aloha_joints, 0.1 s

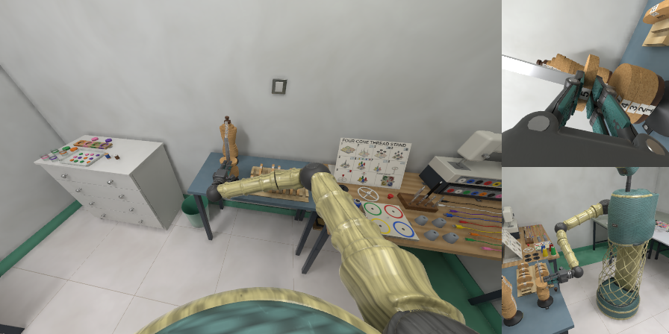R joints 75 18 72 86 -13 93 22, 934 -16 174, 94 -34 0, 0 0 -100, 15. Torso joints 717. Base. Head -10 40. Camera 134 -16 818, 75 -14 -64, -18 -98 0
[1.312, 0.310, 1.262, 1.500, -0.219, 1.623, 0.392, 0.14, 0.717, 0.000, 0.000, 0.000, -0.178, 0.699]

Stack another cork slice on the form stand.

[1.286, 0.299, 1.249, 1.468, -0.234, 1.612, 0.417, 0.00, 0.717, 0.000, 0.000, 0.000, -0.178, 0.699]
